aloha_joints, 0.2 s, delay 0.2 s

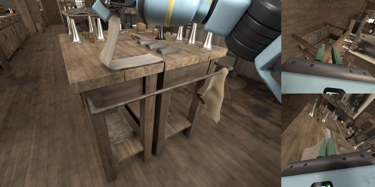R joints 160 25 -99 70 -133 66 24, 812 -223 1064, 93 -25 -27, 0 -73 68, 5. L joints 136 63 -57 106 -99 75 114, 631 316 995, 77 -27 -57, 54 -19 82, 24. Torso joints 169. Camera 268 -43 1078, 73 -41 -55, -49 -87 0
[2.378, 1.103, -1.002, 1.846, -1.735, 1.302, 1.984, 0.21, 2.786, 0.436, -1.730, 1.227, -2.330, 1.149, 0.425, 0.05, 0.169]

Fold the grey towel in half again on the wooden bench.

[2.378, 1.103, -1.002, 1.846, -1.735, 1.302, 1.984, 0.21, 2.714, 0.644, -1.695, 1.339, -2.343, 1.051, 0.472, 0.00, 0.169]
